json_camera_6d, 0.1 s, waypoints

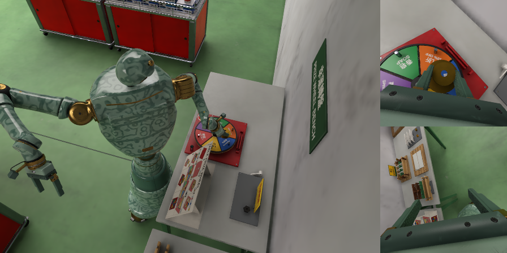R -552 254 1033, 19 90 39, -89 -1 45, 110. L 224 32 1673, 58 25 78, 39 75 -53, 46. Base. Camera 1501, 2 -59 -81
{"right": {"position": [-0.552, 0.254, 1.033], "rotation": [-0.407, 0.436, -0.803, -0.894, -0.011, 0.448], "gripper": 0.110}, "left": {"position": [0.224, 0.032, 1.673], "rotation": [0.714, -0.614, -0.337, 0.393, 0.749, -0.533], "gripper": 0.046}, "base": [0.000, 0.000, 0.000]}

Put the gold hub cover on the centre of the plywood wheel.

{"right": {"position": [-0.552, 0.254, 1.033], "rotation": [-0.408, 0.436, -0.802, -0.894, -0.010, 0.449], "gripper": 0.110}, "left": {"position": [0.173, 0.004, 1.693], "rotation": [0.567, -0.795, -0.216, 0.683, 0.601, -0.415], "gripper": 0.034}, "base": [0.000, 0.000, 0.000]}
